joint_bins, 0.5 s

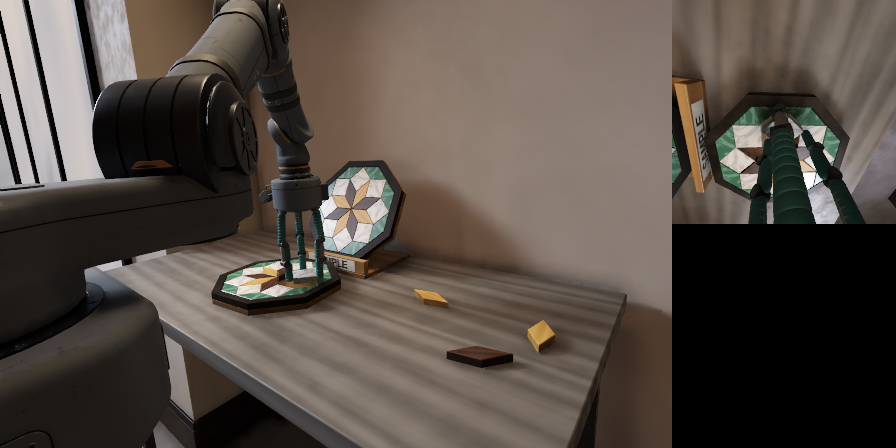R joints 1 -39 50 82 -15 55 61, 566 268 57, 1 0 -100, -62 -79 -1, 58. Torso joints 768. Base. Camera 70 -322 317, 70 68 -21, 69 -72 -6

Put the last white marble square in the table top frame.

127 129 134 126 130 123 130 108 128 128 128 128
